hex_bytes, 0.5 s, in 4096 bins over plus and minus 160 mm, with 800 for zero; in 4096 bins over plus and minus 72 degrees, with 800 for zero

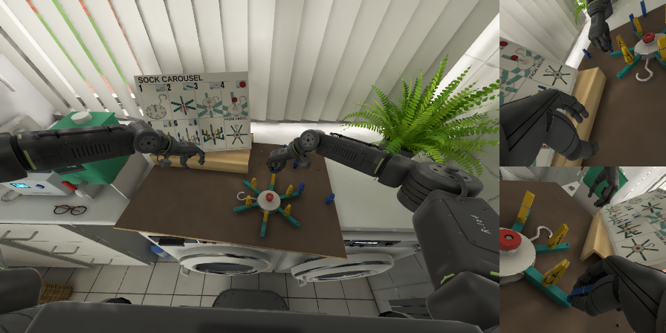R 104 524 431, -3 100 2, -96 -3 28, 6, tips 13 30 105, 20 49 105, 5 49 105, -8 36 47, -18 35 43. L -201 459 401, 0 100 0, -73 0 -68, 36, tips 12 -15 104, 20 -63 105, 6 -64 105, -8 -34 55, -18 -33 50. Base. Head 2 49. Camera 583, 0 76 65, 100 0 0

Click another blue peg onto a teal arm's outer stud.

8007FE813800800800FFF8028237F37FD7EF7F78067F97F1800800800800800800800800800800800800900800800800800800800800800800800800800800800800800800800800800
